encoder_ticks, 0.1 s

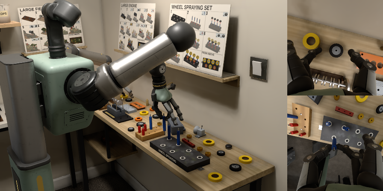R joints 124 29 -115 123 -67 13 -104, 464 -117 166, 13 1 -99, 26 -97 2, 9, tips 0 -17 144, 23 78 145, 0 10 146, -23 78 145. L joints 98 55 -131 54 -33 14 -160, 709 612 44, 51 7 -86, 12 -99 -1, 71, tips 0 45 145, 23 -102 129, 0 -44 147, -23 -102 129. Torso joints 682. Base. Camera -371 -1229 718, 52 80 -31, 83 -56 -5
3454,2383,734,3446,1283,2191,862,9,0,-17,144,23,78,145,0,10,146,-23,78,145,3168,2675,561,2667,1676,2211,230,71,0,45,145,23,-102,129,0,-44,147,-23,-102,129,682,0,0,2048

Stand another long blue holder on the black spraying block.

3467,2453,705,3445,1261,2188,882,0,0,-9,142,23,77,145,0,-3,141,-23,77,145,3166,2675,561,2667,1678,2210,230,72,0,46,145,23,-102,130,0,-44,147,-23,-102,130,684,0,0,2048
